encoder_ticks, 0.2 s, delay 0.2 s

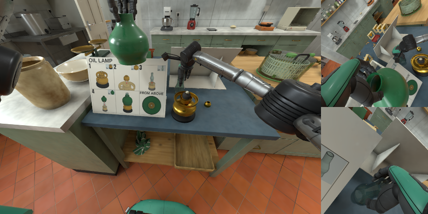R joints 90 13 -77 56 -129 69 -133, 709 -56 126, 1 0 -100, 100 -3 1, 46, tips 16 16 124, 22 77 126, 4 79 126, -12 74 122, -28 76 109. L joints 107 31 -47 74 74 -102 12, 569 159 432, 0 -1 -100, -89 45 0, 47, tips 16 -18 124, 20 -79 125, 5 -81 126, -13 -72 122, -27 -75 109. Torso joints 243. Base. Head 5 37. Camera 142 8 458, 71 7 -70, 9 -100 -1
3077,2200,1176,2685,583,2830,531,46,16,16,124,22,77,126,4,79,126,-12,74,122,-28,76,109,3266,2400,1510,2885,2895,891,2179,47,16,-18,124,20,-79,125,5,-81,126,-13,-72,122,-27,-75,109,243,0,0,2048,2107,2467

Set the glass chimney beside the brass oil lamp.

3083,2202,1178,2690,586,2838,531,51,15,13,124,21,79,126,4,79,126,-12,81,122,-28,82,109,3267,2399,1510,2885,2895,890,2180,32,19,-58,110,19,-54,119,6,-64,121,-12,-71,121,-27,-75,109,243,0,0,2048,2107,2467
